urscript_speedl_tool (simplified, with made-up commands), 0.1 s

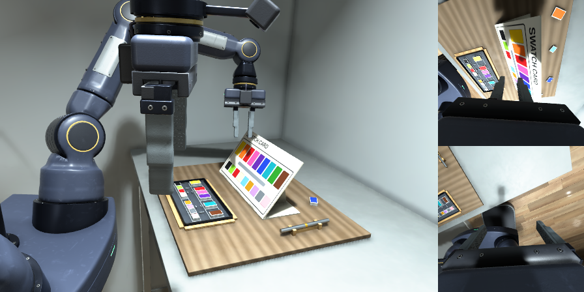R -47 118 318, 0 100 0, 1 0 -100, 110. L 76 241 857, 0 96 -29, 100 1 1, 27. Base. Camera 406, 1 31 95, 100 -4 0

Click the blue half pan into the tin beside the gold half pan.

right: speedl(in_tool([0.000, 0.000, 0.000, 0.00, 0.00, 0.00]), a=5)
right: rq_move(0)
left: speedl(in_tool([0.064, 0.216, -0.050, 0.09, 0.22, 0.44]), a=5)
left: rq_move(192)
set_base([0.000, 0.000, 0.00])
